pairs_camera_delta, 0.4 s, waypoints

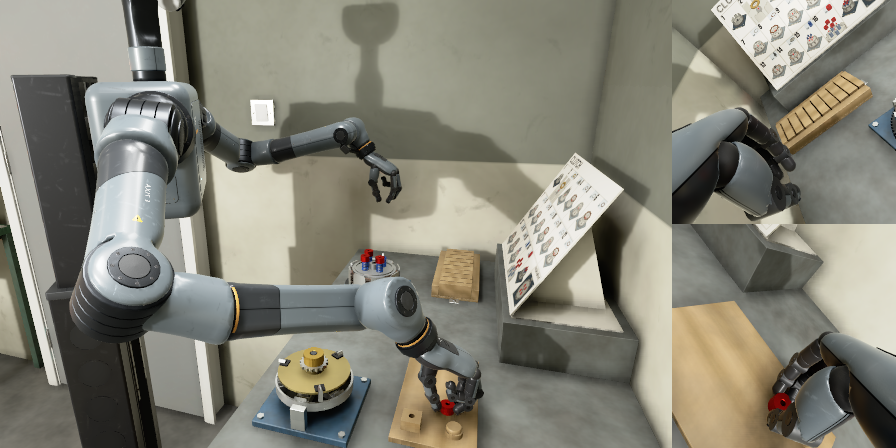R 182 291 723, 1 95 30, 100 -4 7, 15, tips 17 31 123, 25 62 125, 6 62 124, -13 40 63. L 143 -79 1321, 1 95 31, -95 -8 29, 13, tips 17 -32 124, 25 -62 124, 6 -61 124, -13 -40 66. Base. Camera 524, -1 -95 -30

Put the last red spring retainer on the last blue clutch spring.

R: position x=-1 y=-41 z=-6 rotation rx=+0.0 ry=-1.9 rz=-0.7 grip=-14 thumb thumb_x=+1 thumb_y=+9 thumb_z=-2 index index_x=-1 index_y=-8 index_z=-2 middle middle_x=+0 middle_y=-3 middle_z=-1 ring ring_x=+0 ring_y=+0 ring_z=-4 | L: position x=+0 y=+0 z=+0 grip=+1 thumb thumb_x=+0 thumb_y=+0 thumb_z=+0 index index_x=+0 index_y=+0 index_z=+0 middle middle_x=+0 middle_y=+0 middle_z=+0 ring ring_x=+0 ring_y=+0 ring_z=+0 | base forward=+0 left=+0 turn_left=+0.0
